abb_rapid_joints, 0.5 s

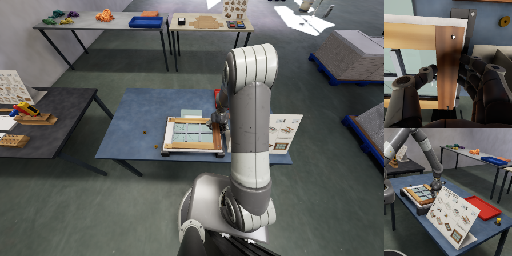R joints -23 36 -14 115 7 36 69, 536 95 904, 0 0 -100, 16 -99 0, 47, tips 0 -36 175, 30 33 178, 0 34 178, -30 34 178. Torso joints 824. Base. Head 11 57. Camera 9 170 1680, 53 11 -84, 19 -98 0
MoveAbsJ [-23.4,36.4,-14.3,114.8,7.4,35.7,68.9], vmax, fine, tool0;
g_MoveTo 46.5;
Set_thumb [0.0,-36.3,175.3];
Set_index [30.3,33.4,177.9];
Set_middle [0.0,33.5,178.0];
Set_ring [-30.3,33.8,177.8];
Set_torso [824.5];
Set_base [0.0,0.0,0.0];
Set_head [11.1,57.0];

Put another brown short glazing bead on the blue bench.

MoveAbsJ [-25.8,29.8,-17.1,115.0,2.8,43.1,69.1], vmax, fine, tool0;
g_MoveTo 31.9;
Set_thumb [0.0,-3.3,163.0];
Set_index [30.3,14.5,172.9];
Set_middle [0.0,13.6,173.1];
Set_ring [-30.3,14.8,172.8];
Set_head [11.1,57.1];
